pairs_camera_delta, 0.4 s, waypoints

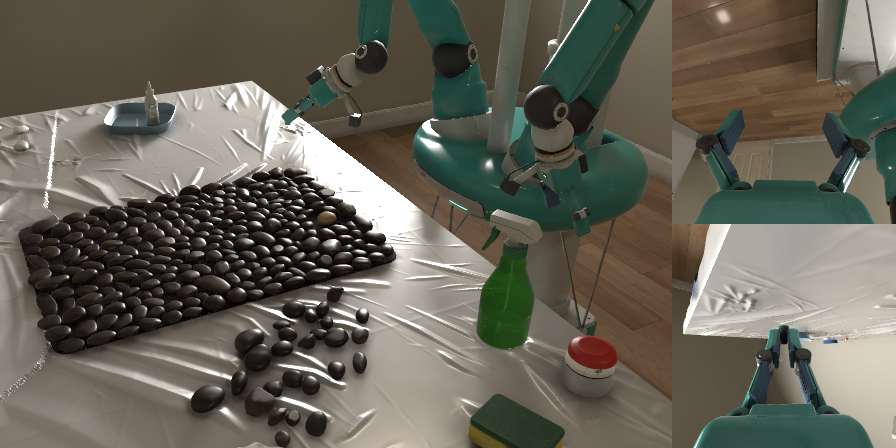R -101 -245 1631, -74 44 50, -29 47 -84, 10. L 417 -8 1308, 32 78 53, -23 -48 85, 96. Camera 1404, 2 -87 -49

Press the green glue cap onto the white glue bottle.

R: position x=-68 y=-50 z=-12 rotation rx=+0.4 ry=+0.7 rz=+0.5 grip=-10 | L: position x=+0 y=+0 z=+0 rotation rx=-0.2 ry=-0.2 rz=+0.4
